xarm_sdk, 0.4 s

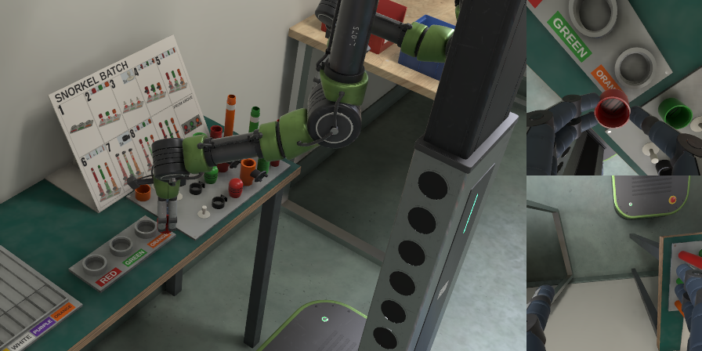R 334 -260 972, 0 0 -100, 0 100 0, 126, tips 0 -75 146, 12 74 147, -12 74 147. L 385 336 826, 0 0 -100, 73 -68 0, 30, tips 0 24 145, 12 -24 147, -12 -24 147. Base. Camera -468 1309 1984, 42 -67 -62, -80 -60 10
right.set_servo_cartesian([333.8, -260.2, 971.9, 179.7, -0.1, 180.0])
right.set_gripper_position(850)
right.move_thumb(0.0, -74.9, 145.6)
right.move_index(11.5, 73.7, 146.7)
right.move_middle(-11.5, 73.7, 146.7)
left.set_servo_cartesian([385.4, 335.7, 825.6, -180.0, 0.0, 46.9])
left.set_gripper_position(204)
left.move_thumb(0.0, 23.7, 144.9)
left.move_index(11.5, -23.6, 146.6)
left.move_middle(-11.5, -23.7, 146.7)
base.move(0.0, 0.0, 0.0)

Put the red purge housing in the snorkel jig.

right.set_servo_cartesian([334.1, -259.8, 971.8, 179.8, -0.1, 180.0])
right.move_index(11.5, 73.6, 146.8)
right.move_middle(-11.5, 73.6, 146.8)
left.set_servo_cartesian([415.4, 448.5, 834.5, -179.4, -0.4, 62.6])
left.set_gripper_position(106)
left.move_thumb(0.0, 14.4, 142.3)
left.move_index(11.5, -15.8, 144.6)
left.move_middle(-11.5, -15.0, 144.6)
base.move(0.1, 0.0, 0.0)
